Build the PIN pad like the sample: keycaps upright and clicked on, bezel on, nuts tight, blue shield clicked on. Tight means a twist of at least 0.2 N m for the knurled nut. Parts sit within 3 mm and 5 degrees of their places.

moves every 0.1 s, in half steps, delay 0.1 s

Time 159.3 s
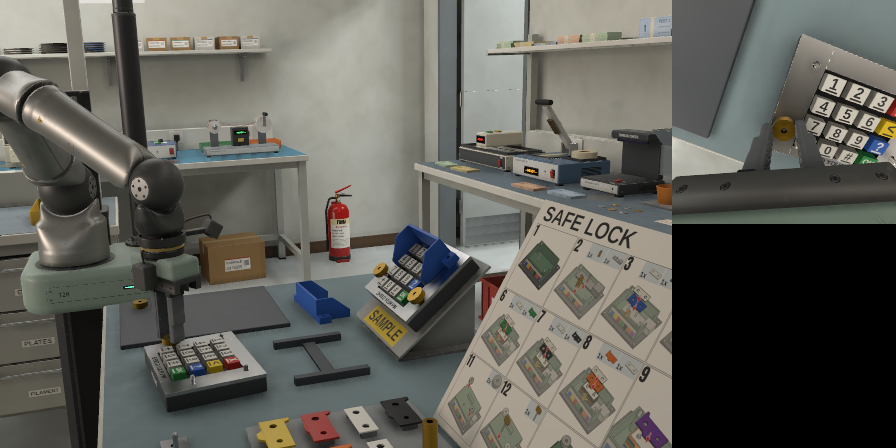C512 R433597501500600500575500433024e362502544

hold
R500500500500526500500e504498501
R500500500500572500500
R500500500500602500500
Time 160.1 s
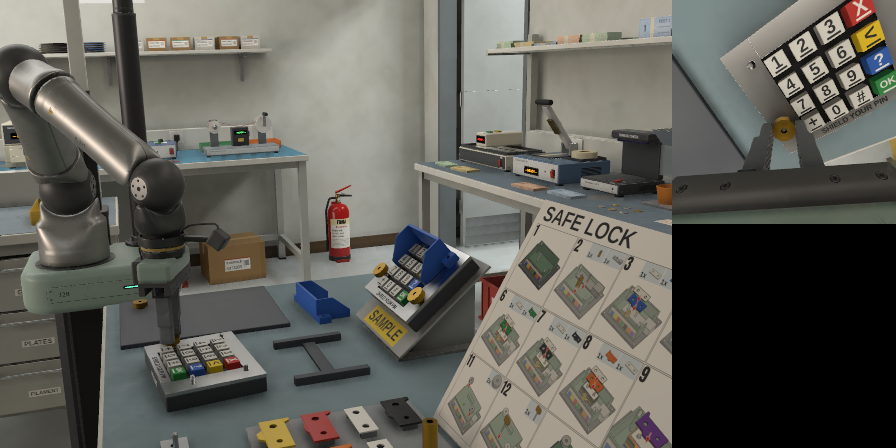C512 R433597501500600500483500401024e367497548

R500500500500612500500
R500500500500612500500
R500500500500612500500
R500500500500614500500
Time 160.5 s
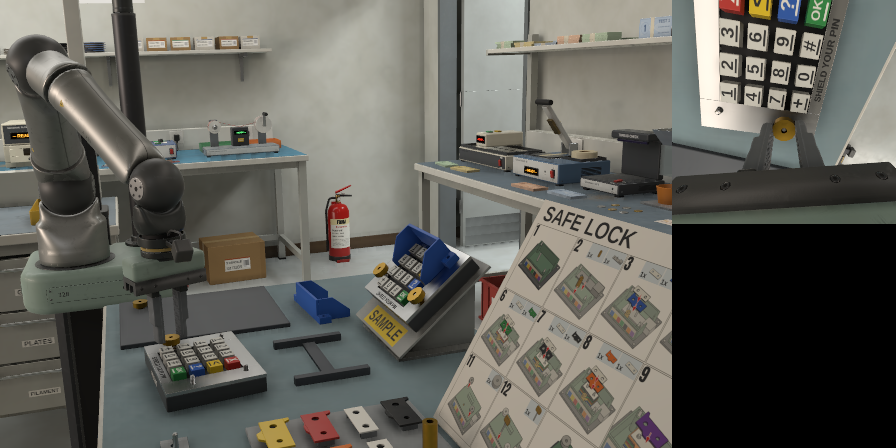C512 R433597501500600500414500448024e374494553

R500500500500614500500e525492519
R500500500500612500500
R500500500500612500500
R500500500500612500500
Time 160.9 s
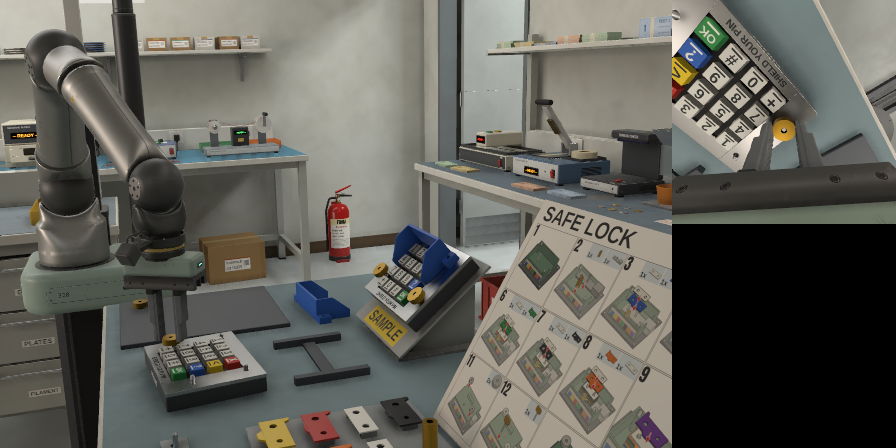C512 R433597501500600500405500532024e380491557

R500500500500612500500
R500500500500612500500
R500500500500614500500e524496516
R500500500500614500500
